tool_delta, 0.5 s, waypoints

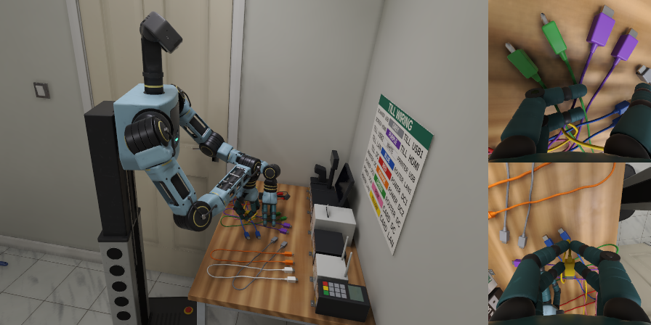R 48 690 1015, 0 100 0, -96 0 28, 0, tips 19 -7 130, 19 8 130, -19 14 130, -19 -14 130. L 154 790 1132, -1 97 -26, -2 -26 -97, 63, tips 19 92 115, 19 13 111, -19 13 111, -19 92 115. Base. Camera 798, 2 41 91, 100 -6 0

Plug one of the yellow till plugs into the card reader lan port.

R500500500t500503499i500495498m500485493r500515493 L500493524500501500500t500500500i500500500m500500500r500500499
